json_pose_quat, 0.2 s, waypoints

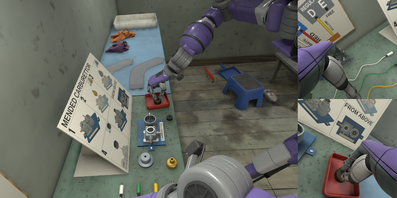R 477 -340 46, 0 0 -100, 99 -17 0, 6, tips 15 33 124, 24 52 126, 6 57 126, -11 43 56. L 537 237 200, 0 0 -100, -100 0 0, 96, tips 15 12 123, 21 -106 124, 4 -106 125, -13 -107 122. Camera 500 348 623, 2 -76 -65, -100 2 -6
{"right": {"position": [0.477, -0.340, 0.046], "rotation": [0.000, -0.765, -0.644, -0.001], "gripper": 0.006, "thumb": [0.015, 0.033, 0.124], "index": [0.024, 0.052, 0.126], "middle": [0.006, 0.057, 0.126], "ring": [-0.011, 0.043, 0.056]}, "left": {"position": [0.537, 0.237, 0.200], "rotation": [0.000, 0.707, -0.707, 0.000], "gripper": 0.096, "thumb": [0.015, 0.012, 0.123], "index": [0.021, -0.106, 0.124], "middle": [0.004, -0.106, 0.125], "ring": [-0.013, -0.107, 0.122]}}

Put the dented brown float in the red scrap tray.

{"right": {"gripper": 0.012, "thumb": [0.015, 0.030, 0.125], "index": [0.025, 0.056, 0.126], "middle": [0.006, 0.061, 0.126]}}
